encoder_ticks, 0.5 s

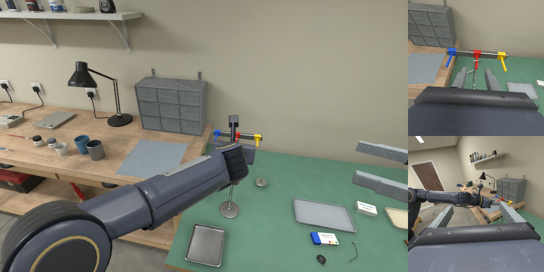R joints 30 -34 -46 100 55 104 89, 162 -411 567, 89 45 -7, 44 -89 -11, 110. L joints -53 59 18 64 99 -36 68, 473 -378 405, 68 -57 -46, -65 -76 -1, 42. Torso joints 569. Camera 49 -43 802, 74 -39 -56, -47 -89 0
2389,1656,1523,3188,2676,3227,3065,110,1450,2714,2256,2772,3169,1643,2820,42,569

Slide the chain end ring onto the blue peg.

2390,1655,1524,3189,2676,3226,3065,110,1455,2782,2274,2660,3192,1632,2750,33,569
